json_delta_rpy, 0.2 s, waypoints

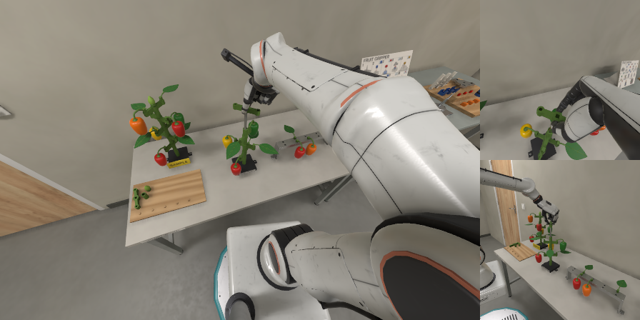R 572 67 413, 17 30 -94, 86 -51 0, 10, tips 21 45 176, 22 89 178, 10 64 89, -15 61 80, -31 59 72. Base. Camera 14 150 801, 60 -6 -80, -9 -100 0

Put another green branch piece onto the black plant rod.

{"arm": {"position": {"x": 0.3, "y": -0.4, "z": -5.4}, "rotation": {"roll": 0.0, "pitch": -0.2, "yaw": 0.0}, "grip": 0.00, "thumb": {"thumb_x": 0.7, "thumb_y": 11.4, "thumb_z": -2.9}, "index": {"index_x": 2.1, "index_y": -12.3, "index_z": -4.2}, "middle": {"middle_x": -0.1, "middle_y": 0.1, "middle_z": 0.0}, "ring": {"ring_x": -0.4, "ring_y": 0.5, "ring_z": -0.6}, "little": {"little_x": 1.0, "little_y": -0.6, "little_z": 0.5}}}
